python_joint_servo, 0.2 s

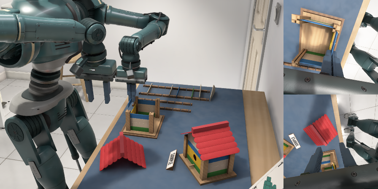R joints 131 56 -125 126 -68 74 -39, 354 -208 1082, -2 9 -100, -99 -17 0, 40. L joints 79 24 -90 116 -101 90 12, 345 39 965, 0 0 -100, -99 -17 0, 1. Torso joints 456. Base. Camera 813 -946 1513, -36 82 -44, 92 39 -1
right.servo_j([2.281, 0.977, -2.177, 2.199, -1.195, 1.292, -0.686])
right.gripper.move(0.040)
left.servo_j([1.383, 0.426, -1.578, 2.031, -1.763, 1.574, 0.208])
left.gripper.move(0.001)
torso.move(0.456)
base.move(0.000, 0.000, 0.000)

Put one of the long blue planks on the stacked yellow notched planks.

right.servo_j([2.281, 0.976, -2.177, 2.199, -1.195, 1.291, -0.684])
left.servo_j([1.375, 0.429, -1.584, 2.031, -1.774, 1.566, 0.205])
left.gripper.move(0.000)
